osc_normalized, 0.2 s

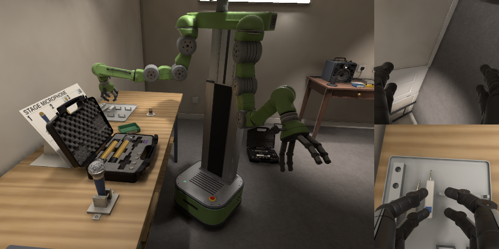R 379 -624 102, -37 -31 -87, -66 75 1, 24, tips 18 -20 147, 18 20 146, -18 20 147, -18 -20 147. L 407 611 174, 45 56 -70, -28 -65 -71, 126, tips 18 74 147, 18 -74 147, -18 -74 147, -18 74 147. Base. Camera 1099 686 590, -69 -58 -44, -66 76 3

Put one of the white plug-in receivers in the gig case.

[-0.036, -0.139, -0.045, 0.019, -0.020, -0.088, 0.62, 0.000, 0.000, 0.000, 0.000, 0.000, 0.000, 0.000, 0.000, 0.000, 0.000, 0.000, 0.000, 0.000, -0.003, 0.002, 0.000, 0.000, 0.000, -1.00, 0.000, 0.000, 0.000, 0.000, 0.000, 0.000, 0.000, 0.000, 0.000, 0.000, 0.000, 0.000, 0.000, 0.000, 0.000]
